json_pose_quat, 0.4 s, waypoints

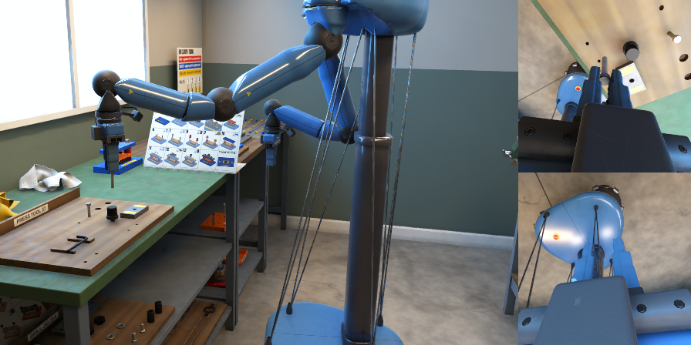R 250 -251 910, 0 1 -100, -21 -98 -1, 21. L 653 470 1049, -1 0 -100, 65 -76 -1, 12. Base. Camera 150 1768 1376, 7 -97 -24, -100 -8 2
{"right": {"position": [0.250, -0.251, 0.910], "rotation": [0.003, -0.994, 0.105, 0.000], "gripper": 0.021}, "left": {"position": [0.653, 0.470, 1.049], "rotation": [0.002, -0.939, -0.345, 0.003], "gripper": 0.012}, "base": [0.000, 0.000, 0.000]}

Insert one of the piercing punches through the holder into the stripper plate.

{"right": {"rotation": [0.002, -0.994, 0.105, 0.000]}, "left": {"position": [0.653, 0.471, 1.048], "rotation": [0.001, -0.939, -0.345, 0.003], "gripper": 0.000}, "base": [-0.013, -0.001, -0.058]}
